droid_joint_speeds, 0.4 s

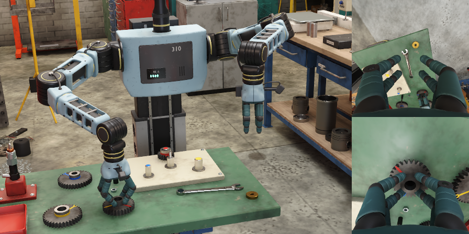R joints 81 45 -96 82 -95 77 -61, 536 -252 32, 0 0 -100, 15 -99 -1, 15, tips 19 -16 129, 19 16 129, -19 16 129, -19 -17 129. L joints 115 28 -114 75 -66 86 24, 556 162 226, 0 0 -100, 96 -30 0, 37, tips 19 27 131, 19 -27 131, -19 -26 131, -19 27 131. Torso joints 715. Base. Camera 1954 -373 796, -92 20 -34, 23 97 -4

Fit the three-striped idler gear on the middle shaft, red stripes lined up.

[0.18, 0.11, 0.06, 0.62, 0.04, 0.23, -0.56, 0.99, 0.000, 0.000, 0.000, 0.000, 0.000, 0.000, 0.000, 0.000, 0.000, 0.000, 0.000, 0.000, 0.00, 0.00, 0.00, 0.00, 0.00, 0.00, 0.00, 0.67, 0.000, 0.000, 0.000, 0.000, 0.000, 0.000, 0.000, 0.000, 0.000, 0.000, 0.000, 0.000, 0.000, 0.000, 0.000, 0.000]
